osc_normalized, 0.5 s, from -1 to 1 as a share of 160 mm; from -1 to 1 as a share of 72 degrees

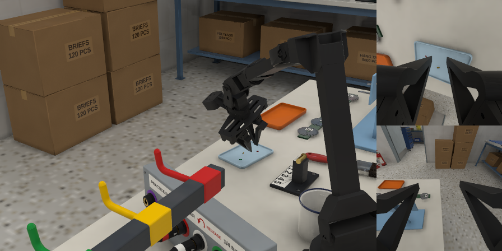R 268 -478 296, 95 7 -31, 9 -99 8, 66. L 452 207 52, 3 -37 -93, 0 93 -37, 24. Camera -187 1095 610, 63 -65 -42, -73 -69 -3

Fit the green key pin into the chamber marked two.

[0.000, 0.000, 0.000, 0.000, 0.000, 0.000, -1.00, -0.013, 0.070, 0.007, 0.102, -0.173, -0.570, 0.29]
